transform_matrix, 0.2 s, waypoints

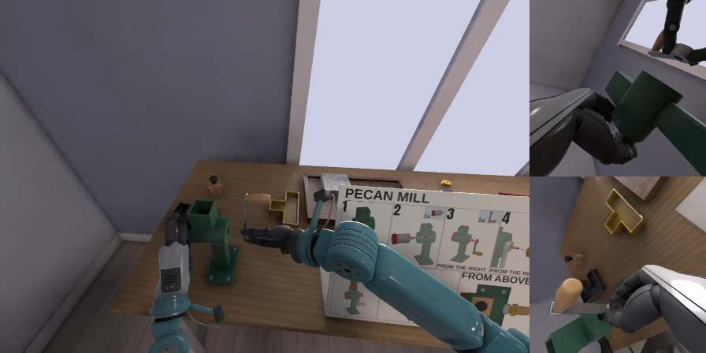R 444 96 153, 5 100 -5, 46 -7 -89, 16, tips 14 33 123, 20 65 125, 4 63 124. L 433 246 152, 92 35 -17, -17 -2 -99, 45, tips 16 -15 124, 21 -75 125, 4 -75 125. Base. Head 10 39. Camera 176 15 537, 77 13 -62, 17 -99 0
right matrix: 0.887 0.458 0.053 0.444 -0.022 -0.073 0.997 0.096 0.460 -0.886 -0.055 0.153; gripper: 0.016; thumb: 0.014 0.033 0.123; index: 0.020 0.065 0.125; middle: 0.004 0.063 0.124
left matrix: 0.348 -0.170 0.922 0.433 -0.936 -0.018 0.351 0.246 -0.043 -0.985 -0.166 0.152; gripper: 0.045; thumb: 0.016 -0.015 0.124; index: 0.021 -0.075 0.125; middle: 0.004 -0.075 0.125
base: 0.000 0.000 0.000
head: 0.170 0.674

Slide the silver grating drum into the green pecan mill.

right matrix: 0.888 0.457 0.053 0.444 -0.022 -0.074 0.997 0.096 0.459 -0.887 -0.056 0.154; gripper: 0.001; thumb: 0.016 0.056 0.114; index: 0.020 0.045 0.117; middle: 0.005 0.057 0.122
left matrix: 0.346 -0.170 0.922 0.433 -0.937 -0.019 0.348 0.243 -0.042 -0.985 -0.166 0.152; gripper: 0.031; thumb: 0.018 -0.041 0.119; index: 0.021 -0.059 0.122; middle: 0.005 -0.067 0.123
